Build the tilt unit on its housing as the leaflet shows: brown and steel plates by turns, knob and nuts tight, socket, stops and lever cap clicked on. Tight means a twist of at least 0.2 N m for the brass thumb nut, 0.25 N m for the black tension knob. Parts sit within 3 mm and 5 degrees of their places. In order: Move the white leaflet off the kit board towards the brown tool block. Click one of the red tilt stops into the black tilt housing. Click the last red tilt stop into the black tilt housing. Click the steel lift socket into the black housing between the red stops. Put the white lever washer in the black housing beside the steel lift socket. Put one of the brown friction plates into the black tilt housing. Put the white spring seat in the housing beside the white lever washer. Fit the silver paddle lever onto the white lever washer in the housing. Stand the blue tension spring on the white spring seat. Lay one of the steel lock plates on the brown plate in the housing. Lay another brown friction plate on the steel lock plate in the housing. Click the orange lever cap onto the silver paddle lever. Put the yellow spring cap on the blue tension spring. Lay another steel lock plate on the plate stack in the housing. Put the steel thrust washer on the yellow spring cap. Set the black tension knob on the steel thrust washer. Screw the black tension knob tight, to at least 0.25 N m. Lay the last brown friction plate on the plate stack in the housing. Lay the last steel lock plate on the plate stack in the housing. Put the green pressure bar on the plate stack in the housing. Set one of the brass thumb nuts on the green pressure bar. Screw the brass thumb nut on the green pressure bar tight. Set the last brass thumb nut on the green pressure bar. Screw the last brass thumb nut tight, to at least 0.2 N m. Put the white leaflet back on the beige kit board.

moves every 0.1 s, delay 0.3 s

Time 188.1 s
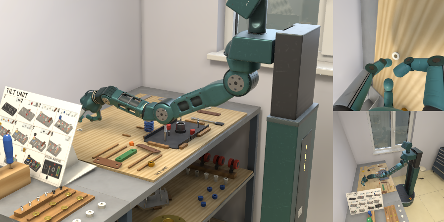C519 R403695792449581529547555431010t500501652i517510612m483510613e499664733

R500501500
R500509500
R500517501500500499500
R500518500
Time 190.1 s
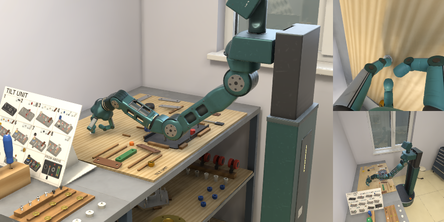C519 R421702779461589522555541427010t500500652i517510612m483510613e509679726

R521501485
R512501491t500501499
R503502498
R498501501
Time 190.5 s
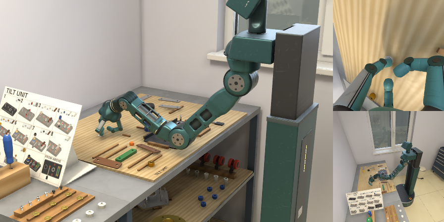C519 R430702773461590521555541427010t500501652i517510612m483510613e516687722

hold
R499500500500499500500t500499501
hold
R500501500500500500500
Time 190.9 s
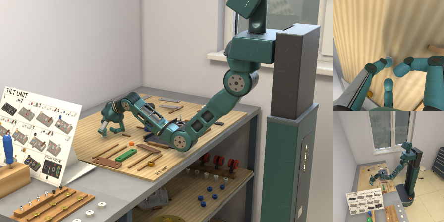C519 R431702772462590521555541427011t500502651i517510612m483510613e516687722

R500498500t500498501
R500486500t500498502
R499472501
R499464501t500500501
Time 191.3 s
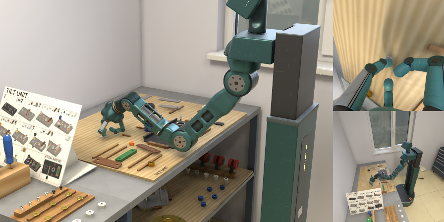C519 R431702772462590521556540427010t500501652i517510612m483510613e516687722

R500465500t500501499
R501478500
R500492500
hold
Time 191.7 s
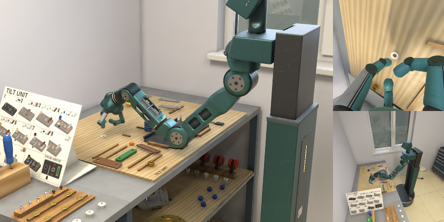C519 R431688772462590521555541427010t500500653i517510612m483510613e511683724

hold
Rt500499501i500500501m500500501
Rt500487505i503502512m497502512
Rt500460509i518510532m482510532
Rt500439505i541523538m459524538
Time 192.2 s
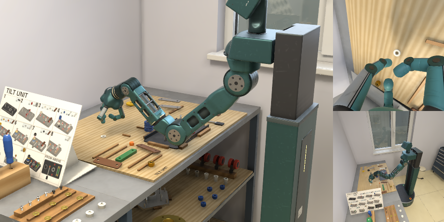C519 R431687772462590521555541427010t500499653i517510614m483510614e511682725

Rt500436495i548528524m451528524
Ri533519508m467519508
Rt500477493i518511499m482510499
hold
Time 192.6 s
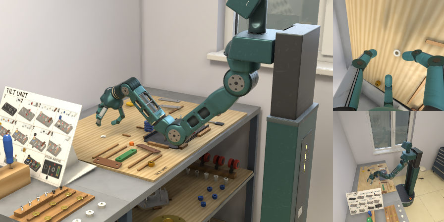C519 R431687772462590521555541427109t500438660i555532654m445532654e511682725

hold
hold
hold
R498500501496500493500t500511500i495497500m505497500
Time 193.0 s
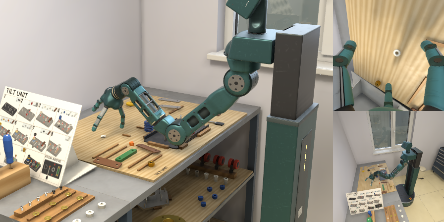C519 R431687772462590521555541427148t500416653i573542653m427542653e511682725

R496501502492501487500t500513500i490494500m510494500
R495502503490502483500t500511500i490494500m509495500
R495505503490502483500t500507499i491495499m509495499
R496506503491501484500t500505500i491495500m509495500
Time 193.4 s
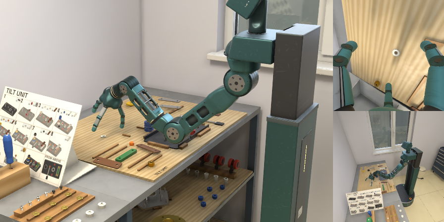C519 R430688773470594516558531425136t500425653i567539653m433539653e506677727

R497509502493501486500t500504500i490494500m509495500
R498514501495501490500t500505500i490494500m510494500
R498517501496501493500t500507500i490494500m510495500
R499512501t500508500i490494500m510494500
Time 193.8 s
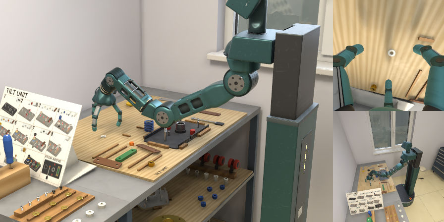C519 R429691774494600504561507421113t500433653i555532653m444532653e498662731

R500504500499500499500t500508500i490494500m510494500
Rt500508500i490494496m510494497
R500499500t500508499i490494490m510494491
Rt500508500i489494486m510494487
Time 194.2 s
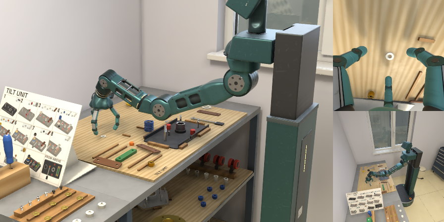C519 R429696774500600500561499421088t500442653i543525653m457525653e496659732

Rt500511496i490494488m510494487
Rt500512492i490494493m510494492
Rt500511489i496497498m508495497
Rt500512488i496498499m503498499
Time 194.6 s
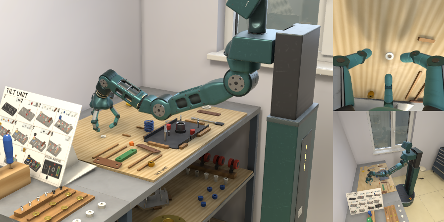C519 R429696774500600499561499421054t500456650i527515638m472516638e496659732

Rt500510492i498499500m502499500
Rt500508496i498499500m501499500
Rt500506499
Rt500497503i495497498m505497498
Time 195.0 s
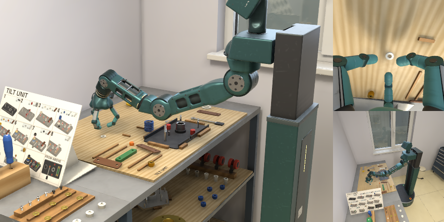C519 R429696774500600500561499421038t500470637i522513636m478513636e496659732

Rt500493502i499500500m501500500
Rt500500499
Rt500506498
hold
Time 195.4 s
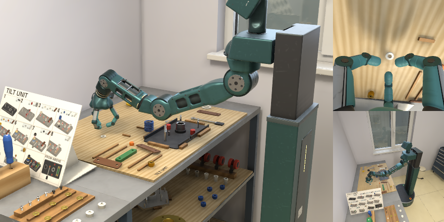C519 R429696774500600500561499421034t500469639i520511636m480511636e496659732

hold
hold
R501509499
R501519499501500500500
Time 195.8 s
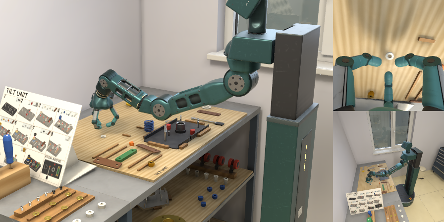C519 R429696774500600500561499421031t500476637i521512636m479512636e496659732

R502524498
R501521498
R501516499
R500510500
